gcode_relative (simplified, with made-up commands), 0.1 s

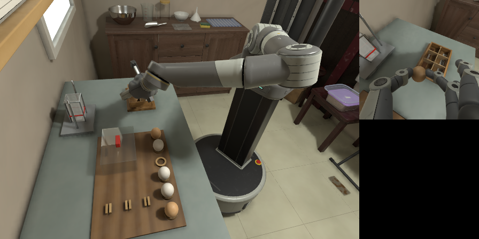R 542 -283 132, -8 -72 -69, -100 8 3, 28, tips 0 -26 176, 30 97 176, 0 25 178, -30 102 174. Base. Camera 940 376 676, -54 -50 -67, -73 68 7

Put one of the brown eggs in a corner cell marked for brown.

G91 G1 X-10.7 Y-14.1 Z-4.0 A-0.1 B-0.1 C-1.1 S12.9
